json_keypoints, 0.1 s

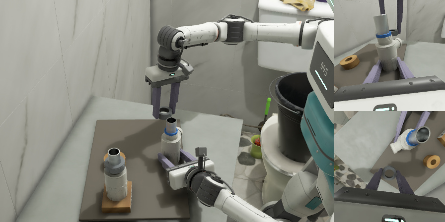R 564 -132 103, 6 1 -100, 85 53 6, 50. L 541 -9 27, 39 -87 -31, -91 -41 0, 54. Base. Camera 558 913 852, 0 -81 -58, -100 -1 2
{"right": {"points": [557.1, -132.7, 223.2, 534.8, -150.4, 101.4, 594.0, -113.4, 105.3]}, "left": {"points": [494.4, 94.7, 64.1, 507.9, -24.4, 27.0, 574.9, 5.8, 27.0]}, "base": [0.0, 0.0, 0.000]}

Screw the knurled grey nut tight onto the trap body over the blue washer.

{"right": {"points": [551.8, -118.2, 262.7, 538.2, -136.5, 140.9, 585.2, -96.3, 145.4]}, "left": {"points": [494.5, 94.9, 64.2, 512.4, -22.2, 27.0, 570.3, 3.9, 27.0]}, "base": [-0.1, 0.0, 0.000]}
